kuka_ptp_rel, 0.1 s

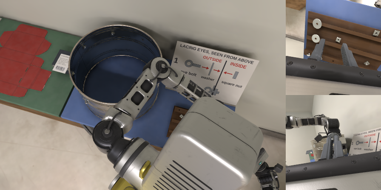R joints 25 47 -57 76 6 81 -130, 404 -162 216, 10 86 50, 99 -12 0, 6. L joints 87 11 -114 88 -87 52 -82, 411 -37 98, -3 -24 -97, -39 90 -20, 43. Torso joints 475. Base. Camera -7 46 1117, 32 25 -91, 64 -77 1

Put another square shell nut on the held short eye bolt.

R: PTP_REL {A1 0.01, A2 0.00, A3 0.00, A4 -0.05, A5 0.01, A6 0.05, A7 0.01}
R: GRIP(0.0)
L: PTP_REL {A1 -0.27, A2 -2.86, A3 -1.36, A4 -2.29, A5 -0.69, A6 2.21, A7 -0.17}
L: GRIP(41.9)
